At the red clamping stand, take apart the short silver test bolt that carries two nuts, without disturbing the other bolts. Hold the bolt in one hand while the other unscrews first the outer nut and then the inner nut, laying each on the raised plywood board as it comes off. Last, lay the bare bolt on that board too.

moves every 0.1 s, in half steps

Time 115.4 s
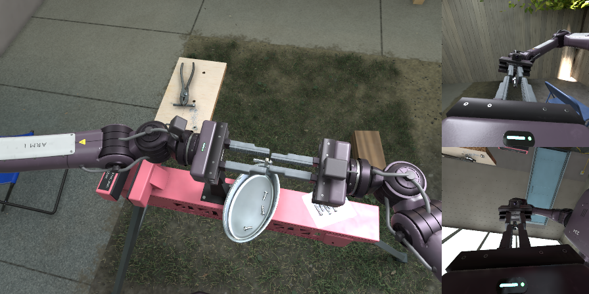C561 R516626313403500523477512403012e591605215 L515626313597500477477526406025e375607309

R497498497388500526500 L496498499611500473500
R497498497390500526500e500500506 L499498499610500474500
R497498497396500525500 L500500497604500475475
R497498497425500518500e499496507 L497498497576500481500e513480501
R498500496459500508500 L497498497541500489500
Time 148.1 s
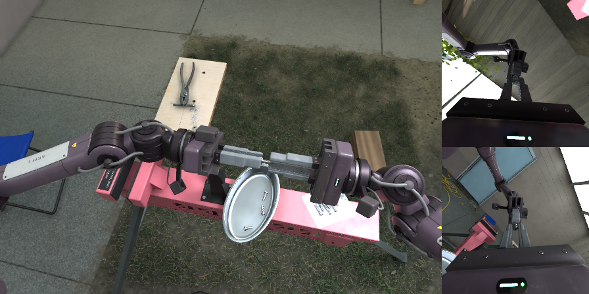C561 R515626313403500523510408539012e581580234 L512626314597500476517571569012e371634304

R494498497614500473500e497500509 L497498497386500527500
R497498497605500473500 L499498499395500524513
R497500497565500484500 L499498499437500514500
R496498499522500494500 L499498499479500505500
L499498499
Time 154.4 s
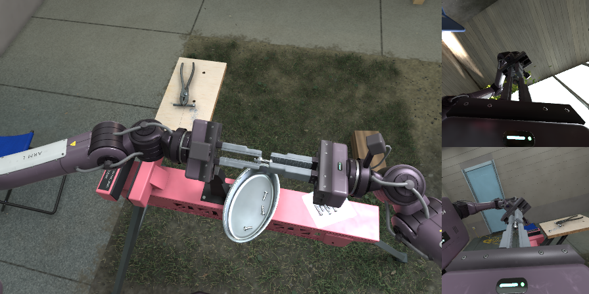C561 R516626313403500524524506597012e583582232 L512626314597500477521458588012e370627305

R494498497614498473500e488490522 L500498497386500527500
R494500497612498472500 L500498497386500527500
R494498497614500473500e497500509 L500498497388500526500e508526497
R493498496615500471500e506508497 L499498499388500526500
R494498494615500471500e499502504 L497498497385500526500
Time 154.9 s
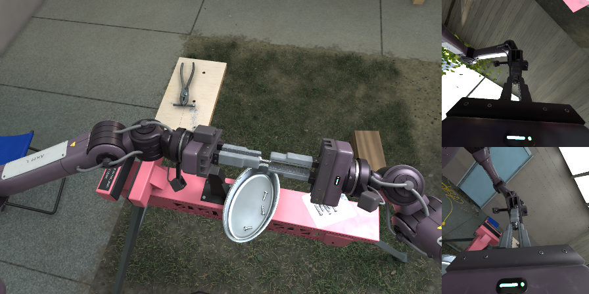C561 R516626314403500524512413548012e581580234 L511626314597500476519562576012e371634304

R494498494612498472500e492494517 L497496497386498527500
R494498497605498473500e497500511 L497498500393498525513
R494498497566498483500 L499498501434500514500
hold
R497498494504500498500
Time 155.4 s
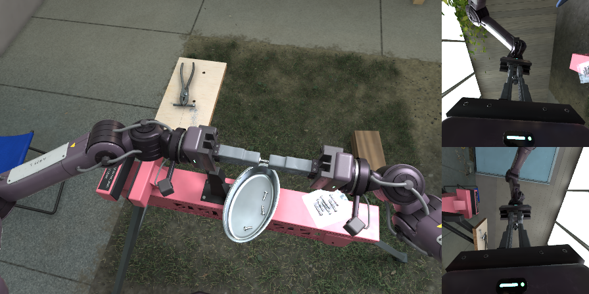C561 R515626313403500523495402479012e581579235 L511626314597500476504599515016e372639303

hold
hold
R499498499493500502500 L497498497507500498500
R497498500454500511500 L497498497546500489500
R497498497411500521500 L494498497589500479500e493478504
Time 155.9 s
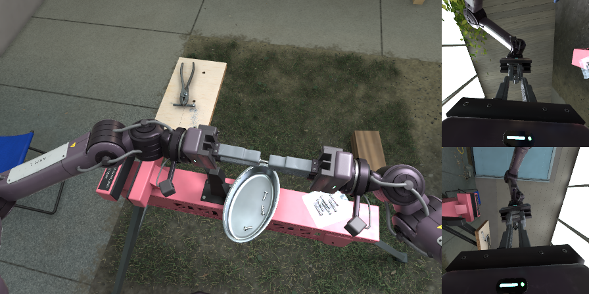C561 R515626313403500523498400494012e581580234 L511626314597500476507595530025e372638303

R498498496393500525500 L494498497607500475500
R498498496392500527500 L497500497610500472500e494474506
R499500499390500526500 L499500499610500472500
R499498499390500526500 L499498499611498473500
R497498497390500526500 L497498497611498473500
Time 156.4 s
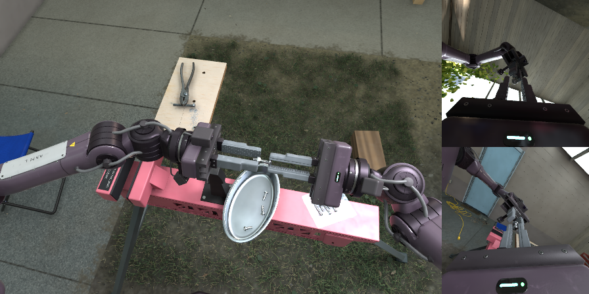C561 R515626313403500523519446582012e586587227 L511626315597500477523519596025e370631304

R497498497390500526500 L497498497611500473500e497472506
R497498497388502526500 L497498497610500474500
R497498497388502526500 L497498497610500474500
R497498497390500526500 L497498497611500473500
R497498497390500526500 L497500497611500473500e503474506
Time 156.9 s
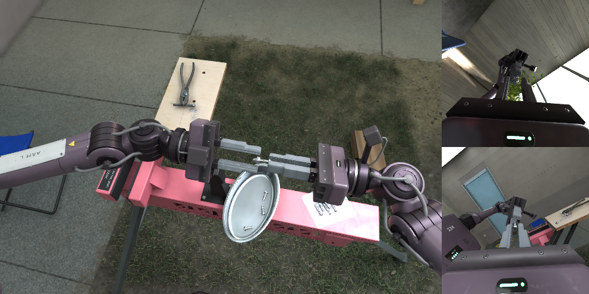C561 R515626313403500523520550584012e589595221 L511626314597500476515422560025e370625305

R500498497390500526500 L497500500611498473500
R500498497390500526500 L499498499611498473500
R497498497390500526500 L497498497611500473500e504478504
R497498497390500526500 L497498497610500474500
R497498497390500526500 L497498497608500473500e504476504
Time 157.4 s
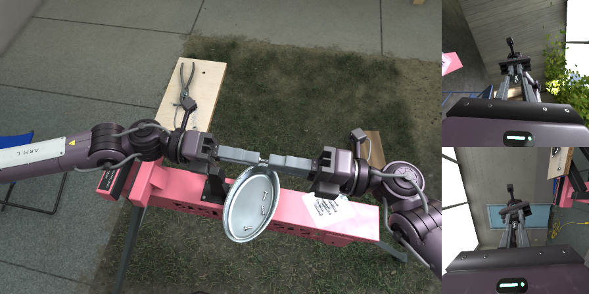C561 R515626313403500523501600507012e591601217 L511626314597500477493405470025e370618306

R497498497390500526500 L497498497610500472500
R497498497390500526500 L499498499611500473500
R498500496389500524500 L499500499611500473500e509476505
R498500496389500524500 L497498497611500473500
R497498497390500526500 L497498497610500474500
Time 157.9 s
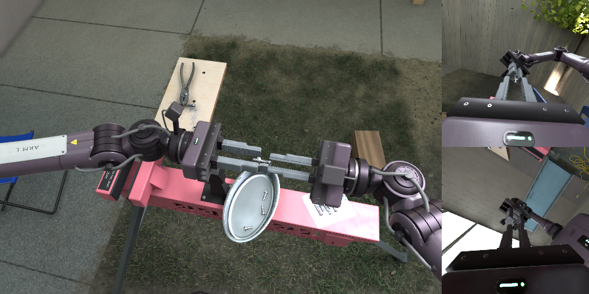C561 R515626313403500523479543412012e591605216 L511626314597500477477494403025e371611307

R497498497390500526500e499494510 L497500497610500474500e509474503
R497498497390500526500 L497500500611500473500
R499496499389500527500e499498507 L497498500611500473500
R497498497396500525500 L497498497604500475475
R497498497425500518500 L497498497576500481500
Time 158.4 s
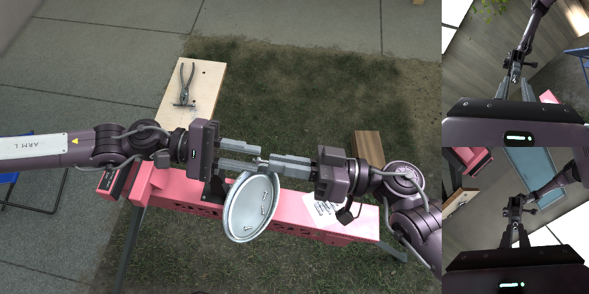C561 R515626313403500523481442421012e591605216 L511626314597500477487584448025e372605307

R497500497458500510500 L497498497542500490500
R497498497482500505500 L497498497517500497500
L499498499504500498500
hold
hold
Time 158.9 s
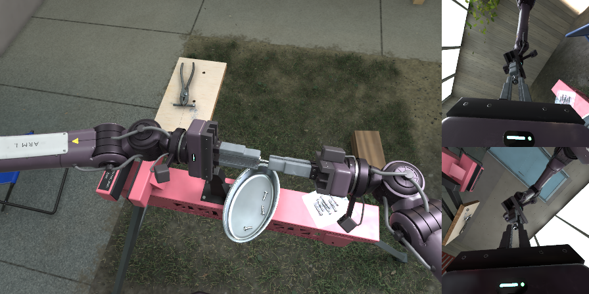C561 R515626313403500523484427434012e591606216 L511626314597500476491593465012e373604307

hold
hold
R496498496548500487500 L500498497452500510500e501506501
R497498497597500476500 L503498497404500522500
R496498496612500474500 L503498497389500527500
R494498497614500473500e496476516 L500498497386500527500
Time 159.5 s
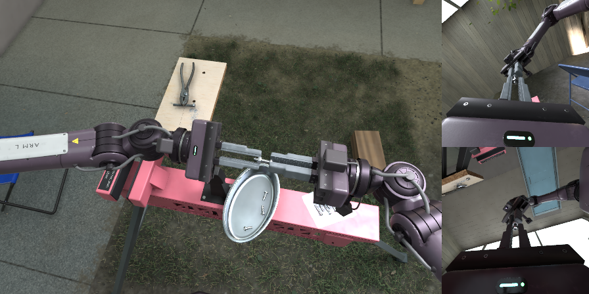C561 R516626313403499524477487404012e591604216 L512626314597501477479548415012e372607307

R493498496612500472500 L500498497386500527500
R493498496612500472500 L498498496388500526500
R493500496614498473500 L500498494388500526500e500528503
R494500497614498473500 L501498496386500527500
R494498497614500473500e491468524 L501498496386500527500e501524501
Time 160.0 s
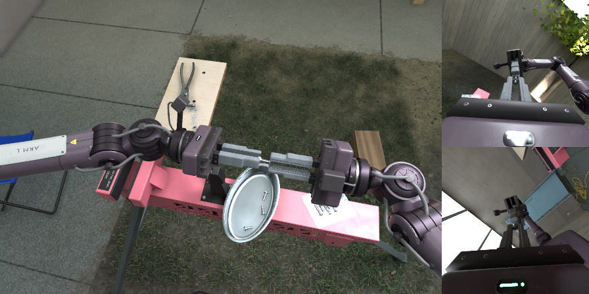C561 R516626313403499523487583446012e590598219 L511626315597501477481444420012e370614307

R494498497614502473500 L500498494386500524500
R494498497614500473500 L500498494386500524500
R494498497614500473500 L500498494386502527500e500524500
R494498497614500473500 L498498496386502527500
R494498497614500473500 L500498494386500527500
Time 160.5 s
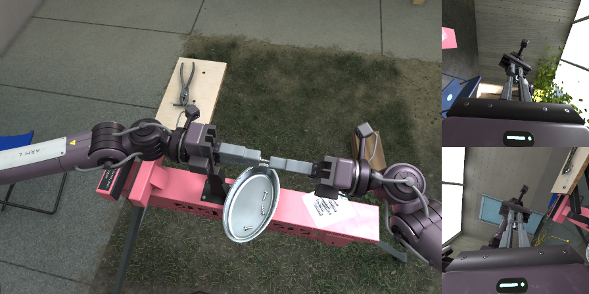C561 R516626313403500523511587548012e587590224 L511626315597500477504401513012e370621306

R494498497614500473500e484470534 L500498494386500527500e504524498
R494498497614500473500 L498498496386500524500
R494498497614500473500 L498498496386500524500
R494500497614500473500 L498498496386502527500e508524500
R494500497614498473500 L500498497388502526500
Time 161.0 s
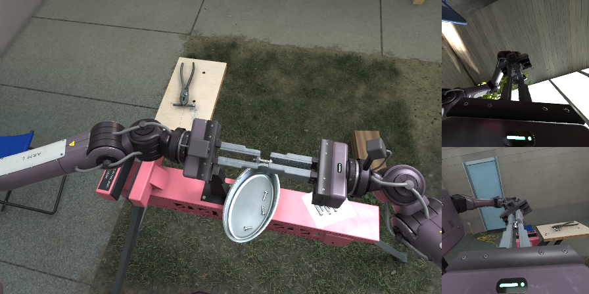C561 R515626313403500523523494597012e583583231 L511626314597500476523468592012e370628305

R496498499614498473500 L500498497388500526500
R494500497612500472500e489490520 L500498497388500526500e507524498
R494498497612500472500e497498509 L500498497388500526500
R496498496614500473500 L498498496386500527500
R496498496614500473500e497500511 L497498497388500528500
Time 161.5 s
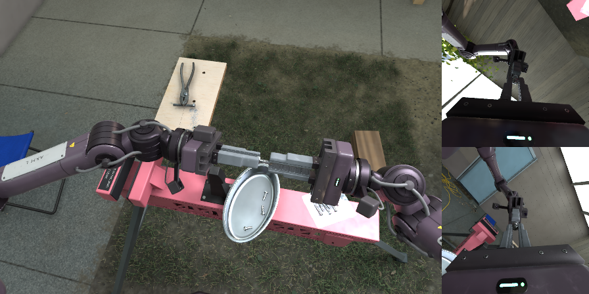C561 R516626313403500523509408539012e581580234 L511626314597500476517571569012e371634304

R494500497614500473500e499502507 L497498500386500527500
R496498499604500475500 L497498500395500524513
R496498496565500484500 L499498499437498514500
R496498496522498494500 L499498499479498505500
hold
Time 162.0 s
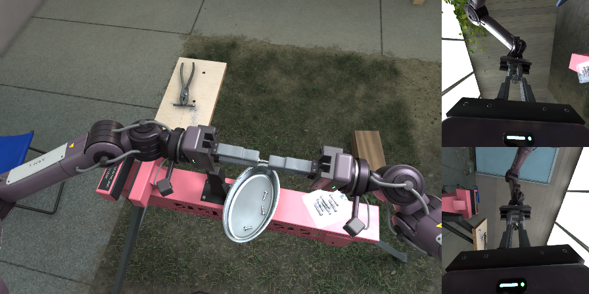C561 R515626313403500523495403478012e580579236 L511626315597500477503599514025e372639303

R497500497500500500500
hold
R499498499493500502500 L497498497508500497500
R499498499454500511500 L496498499548500487500
R497498497411500521500 L496498499590500478500e492474506
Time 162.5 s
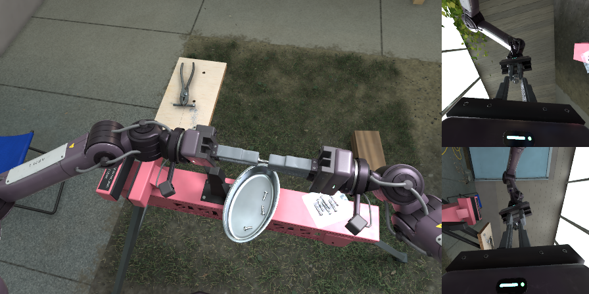C561 R515626313403500523501400503012e581580235 L511626315597500477510592539025e372639303

R498498496393500525500 L497500497607500475500
R498498496390500526500e515522481 L497498497610500474500
R499498499390500526500 L497498497610500474500
R499498499390500526500 L496498499611500473500
R497498497388502526500 L496500499611500473500e497474506
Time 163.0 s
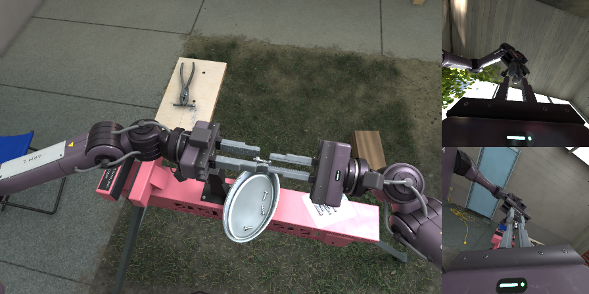C561 R515626313403500523521456587012e585586228 L510626315597500476524508597025e370632304

R497498497389502524500 L497500497611500473500
R497498497390500526500e511524486 L497498497611500473500
R499498499390500526500 L499498499611498473500
R500500497390500526500 L499500499610498474500
R498498496390500526500 L497500497610500474500e499474504
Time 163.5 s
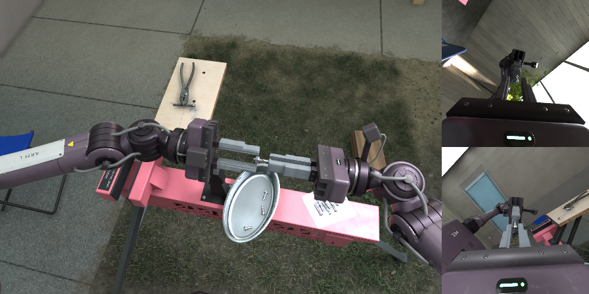C561 R515626313403500523518559579012e589593222 L511626315597500477512415552025e369625305

R497498497390502526500 L497496497611500473500
R497498497390502526500 L499498499611500473500
R497498497389500527500 L497500497611500473500e502476504
R497498497389500527500 L497500497611500473500
R498498496390500526500 L499498499611500473500
